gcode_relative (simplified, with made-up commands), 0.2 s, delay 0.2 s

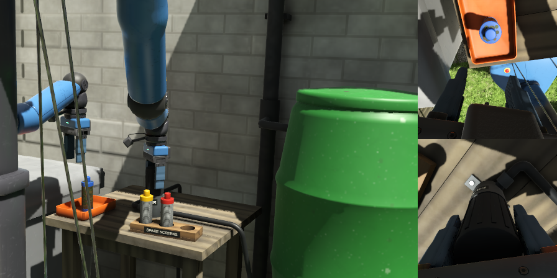R 584 -17 908, 0 0 -100, 68 73 0, 67. L 469 202 987, 1 0 -100, -42 -91 0, 52. Base. Camera -794 -678 1297, 93 33 -16, 34 -94 4

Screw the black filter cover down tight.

T1 G91 G1 X0.4 Y0.0 Z-0.1 A0.0 B0.0 C1.4 S66.5
